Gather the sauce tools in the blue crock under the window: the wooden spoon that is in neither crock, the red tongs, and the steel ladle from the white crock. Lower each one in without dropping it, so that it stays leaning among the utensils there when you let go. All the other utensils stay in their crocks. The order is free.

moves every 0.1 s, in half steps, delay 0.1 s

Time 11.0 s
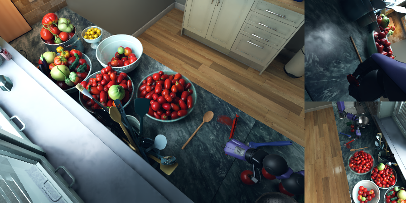C560 R592715303516593534409500542004t515539620i523559621m506556622r492528564l483531556e685660271

R500486500t501517492i499495498m499487493
R498494500
Rt501518492i499494498m499485493
hold
R500498500i499493498m498485492
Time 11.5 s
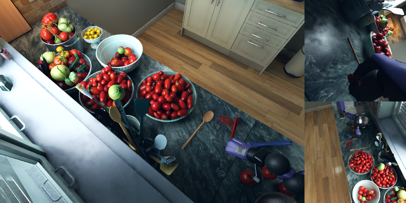C560 R592712303516593534409500542002t516540620i522558621m509555622r492528564l483531556e684660271

R498490500t500520490
R496482502t501521490i499492498m497483491
R486466502498500502500
R472454499497500506500
R453442495495498511500
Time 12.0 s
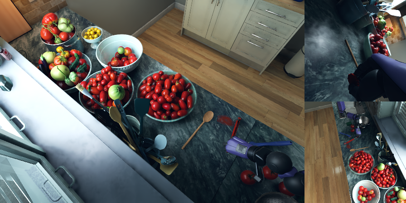C560 R590707303514593533409499542002t516539620i523558621m507554622r492528564l483531556e682660271

R439438491493496513500
R426438487492496517500t499521490i499491497m497485491
R418440484490496519500
R416442484488496520500
R414440484486496520500
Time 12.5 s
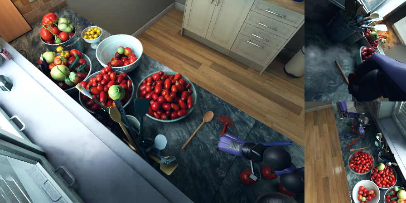C560 R571691299500597526409489540001t517540620i523558621m507554623r492528564l483531556e671660269

R416440484486496520500t498520491m498484491
R416440484486494520500
R418438484484494518500
R420434485484496518500
R422430487484496520500
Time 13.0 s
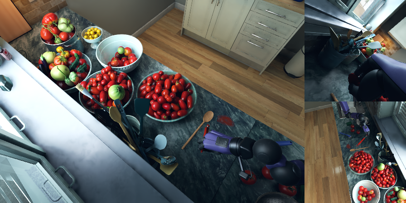C560 R548676294483598512410479538001t516540620i523558621m505554623r492528564l483531556e657657269

R424430491484496518500
R425428495484498518500
R425424499486498518500
R430424504486498516500
R432420508484498516500
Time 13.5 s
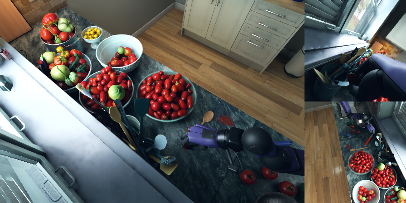C560 R528657292467595498413471540001t516540620i523558621m505554623r492528564l483531556e644653272

R435418510484498516500t498519491i498490497m500484490
R437416513484498514500
R439414513479498513500
R443412511477500513500
R449414508475500511500
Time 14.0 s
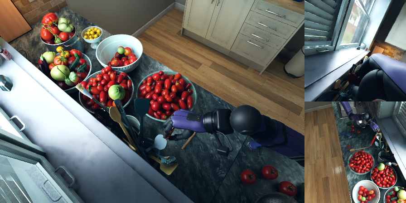C560 R511635294456588482416468544001t516539620i522558622m506554622r492528564l483531556e629644281

R452418506471498507500
R460430505466500506500
R468444502464500502500
R478472499464498500500t497519491
R482490500464498498500
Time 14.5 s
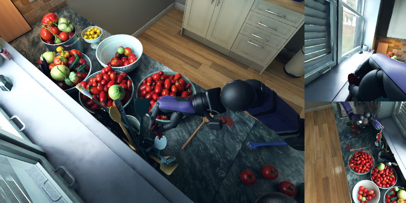C560 R500617294452577459418477552001t516539620i522558622m506554622r492528564l483531556e615629293

R488514497465498496500
R488520499470498498500
R490522501480498498500
R492516501486500500500
R496508500
